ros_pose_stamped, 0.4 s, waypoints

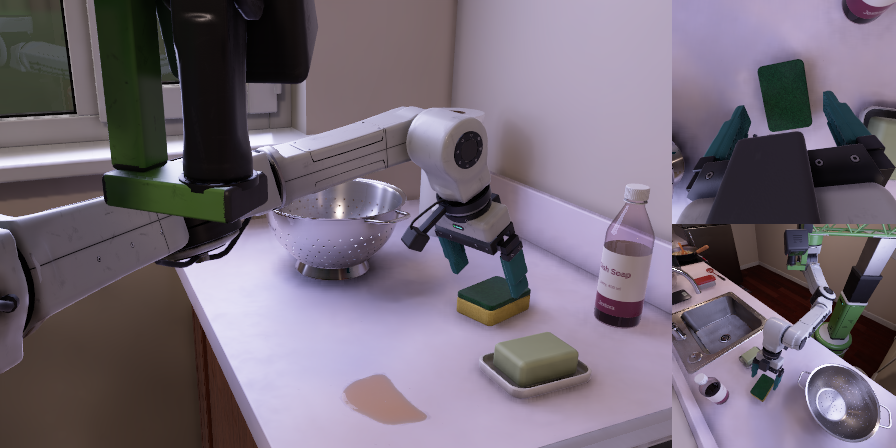R 544 711 63, 21 39 -89, 88 -47 0, 94. Camera 668 -154 430, -36 87 -33, 92 38 1
pose: {position: {x: 0.5443, y: 0.7110, z: 0.0626}, orientation: {x: -0.835, y: -0.499, z: -0.199, w: 0.118}}
gripper: {position: 0.0940}

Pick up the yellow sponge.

pose: {position: {x: 0.5526, y: 0.7238, z: 0.0260}, orientation: {x: -0.835, y: -0.499, z: -0.199, w: 0.119}}
